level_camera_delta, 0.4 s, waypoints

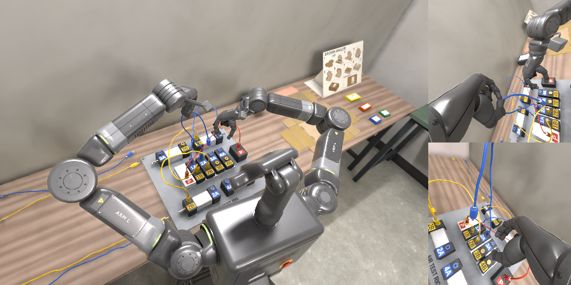R 119 794 719, -1 98 -22, -89 9 45, 30, tips 15 24 124, 24 69 125, 6 70 125, -10 40 66, -22 39 60. L -24 620 662, 5 98 18, -27 19 -94, 0, tips 18 -39 107, 20 -52 109, 7 -45 63, -10 -43 56, -22 -42 51. Base. Camera 1863, 7 76 64, 100 -10 0

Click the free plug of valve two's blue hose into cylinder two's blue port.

R465473475492505491501t500500500i500500500m500500500l500500500 L498500500500500500500t500492495i501509494m500500501r500501500l500500500 B500500500
